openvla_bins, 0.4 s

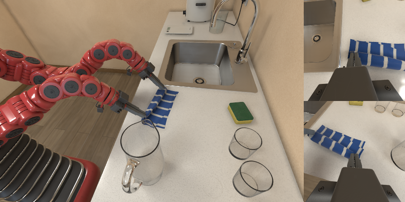R -40 56 659, 75 46 48, -2 73 -68, 1. L 49 -72 774, 66 59 47, -18 72 -67, 2. Camera 1418, -8 -68 -72

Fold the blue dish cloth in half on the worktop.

160 110 89 127 121 121 0 156 110 91 129 125 123 0
